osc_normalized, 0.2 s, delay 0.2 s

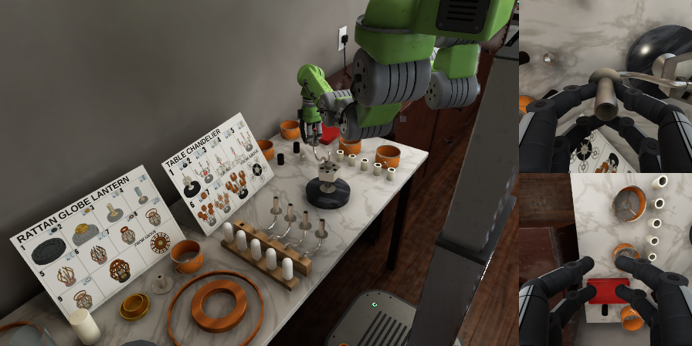R 393 -510 328, 0 0 -100, 0 100 0, 22, tips 18 -19 147, 18 19 147, -18 19 147, -18 -19 147. L 513 -170 182, 1 1 -100, -85 52 0, 13, tips 18 14 146, 18 -15 146, -18 -5 145, -18 5 145. Base. Camera -187 847 923, 57 -58 -58, -75 -65 -8

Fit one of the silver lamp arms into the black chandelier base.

[0.000, 0.000, 0.000, 0.000, 0.000, 0.000, 0.65, 0.000, 0.000, 0.000, 0.000, 0.000, 0.000, 0.000, 0.000, 0.000, 0.000, 0.000, 0.000, 0.002, 0.000, -0.003, 0.000, 0.000, 0.000, 0.77, 0.000, 0.058, 0.020, 0.000, -0.071, 0.023, 0.000, -0.070, 0.030, 0.000, 0.070, 0.030, 0.000, 0.000, 0.000]
